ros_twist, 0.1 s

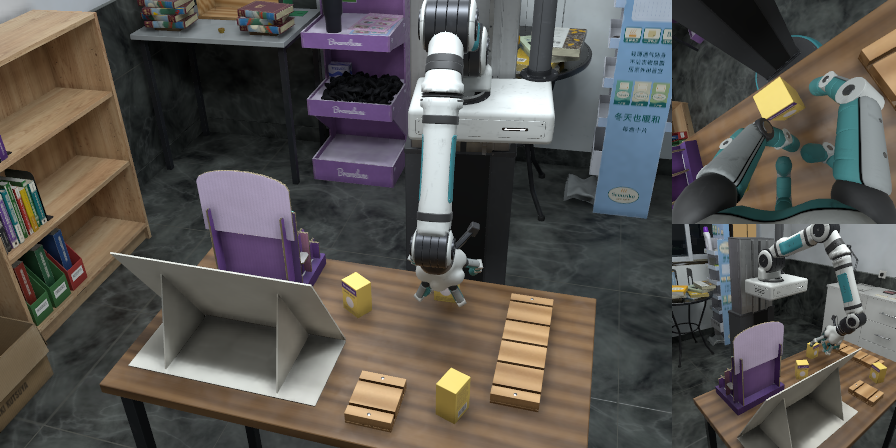R 424 2 92, -66 6 -75, 75 -5 -66, 31, tips 0 17 125, 55 -17 147, 16 22 108, -16 21 108, -55 -17 147. Base. Camera 1665 83 1035, -81 -21 -54, -21 98 -6

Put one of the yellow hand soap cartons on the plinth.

twist: {linear: {x: 0.000, y: 0.000, z: 0.000}, angular: {x: 0.00, y: 0.00, z: 0.00}}
gripper: {position: 0.031}
thumb: {thumb_x: 0.000, thumb_y: 0.000, thumb_z: 0.000}
index: {index_x: -0.048, index_y: 0.015, index_z: 0.000}
middle: {middle_x: 0.000, middle_y: 0.000, middle_z: 0.000}
ring: {ring_x: 0.000, ring_y: 0.000, ring_z: 0.000}
little: {little_x: 0.051, little_y: 0.014, little_z: -0.001}
cmd_vel: {linear: {x: 0.000, y: 0.000}, angular: {z: 0.00}}
